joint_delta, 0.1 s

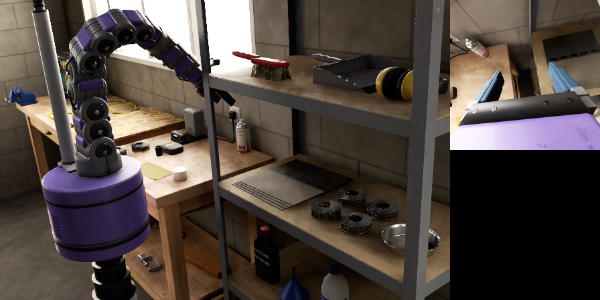R joints 1 1 16 32 92 -8 63, 546 -55 359, 66 -7 -74, -4 -100 6, 94. Torso joints 187. Base. Camera -503 -1616 836, 52 78 -34, 81 -57 -8

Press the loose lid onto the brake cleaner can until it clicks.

R499500500500500500499500
